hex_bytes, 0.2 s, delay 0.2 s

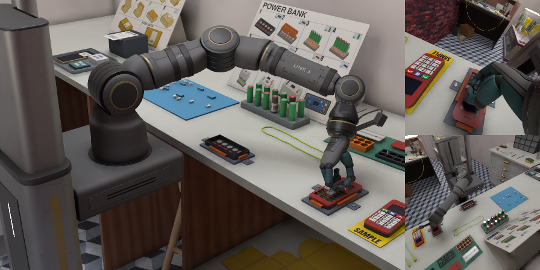R 304 613 995, 32 91 -26, -83 14 -54, 0, tips 15 29 91, 15 46 92, 5 37 57. Base. Camera 640, 0 44 90, 100 0 0

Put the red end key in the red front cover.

7F57FD8108057FF7F5FFF800800800800800800800800800800800800
